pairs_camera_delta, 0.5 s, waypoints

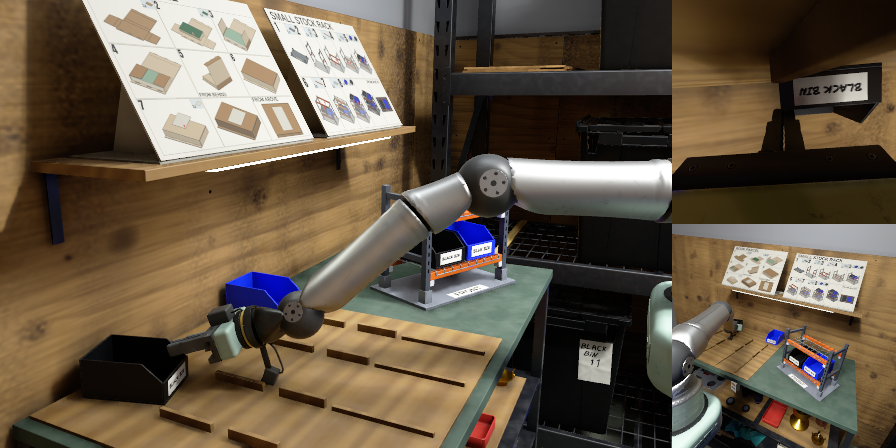R -267 207 989, -94 28 19, -13 22 -97, 2. Base. Camera 1319, 0 -97 -22

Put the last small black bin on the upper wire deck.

position x=+24 y=-12 z=+52 grip=-2
